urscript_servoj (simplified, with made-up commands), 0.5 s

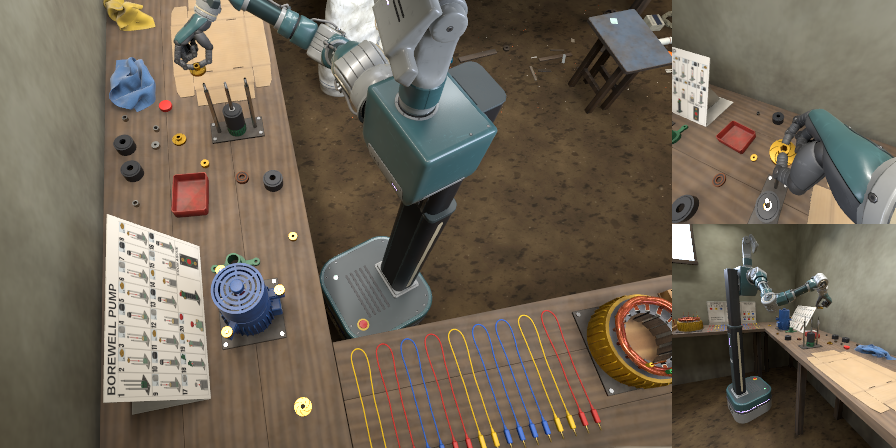R joints -23 50 63 88 87 -89 -8, 329 -567 1086, 12 49 -87, 97 -24 0, 4, tips 18 33 106, 19 59 109, 6 45 63, -10 43 56, -22 42 51. Torso joints 814. Base. Camera 466 403 2036, -23 -37 -90, -87 48 3
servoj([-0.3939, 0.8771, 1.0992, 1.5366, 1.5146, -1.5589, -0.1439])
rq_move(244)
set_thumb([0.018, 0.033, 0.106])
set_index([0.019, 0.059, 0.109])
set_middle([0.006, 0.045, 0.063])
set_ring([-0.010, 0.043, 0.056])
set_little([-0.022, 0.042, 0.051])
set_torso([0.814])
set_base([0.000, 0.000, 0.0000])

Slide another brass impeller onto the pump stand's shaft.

servoj([-0.4826, 0.7578, 1.2535, 1.5132, 1.4942, -1.6129, -0.2677])
rq_move(255)
set_thumb([0.019, 0.040, 0.103])
set_index([0.020, 0.051, 0.104])
set_ring([-0.010, 0.042, 0.056])
set_little([-0.021, 0.042, 0.051])
set_base([0.000, 0.000, 0.0002])
